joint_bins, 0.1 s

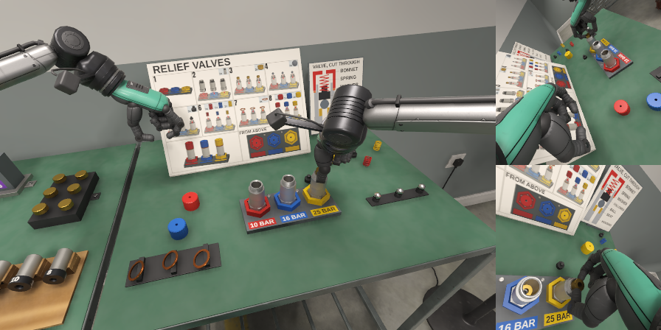R joints 115 19 -110 93 67 -66 83, 577 8 82, 0 0 -100, 100 -1 0, 7, tips 18 31 106, 18 61 108, 6 45 64, -10 42 58, -22 41 52. L joints 116 75 -101 86 122 -72 -51, 521 361 152, 0 0 -100, -51 86 0, 13, tips 17 -27 107, 17 -67 108, 6 -43 74, -10 -41 66, -22 -40 59. Torso joints 219. Base. Head 18 30. Camera 154 28 431, 74 26 -62, 30 -95 -5

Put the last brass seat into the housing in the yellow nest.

128 128 128 128 128 128 128 0 128 128 128 128 128 128 128 128 128 128 128 128 128 128 128 128 128 128 128 128 128 128 35 128 128 128 128 128 128 128 128 128 128 128 128 128 128 128 128 128 128 128 128 128
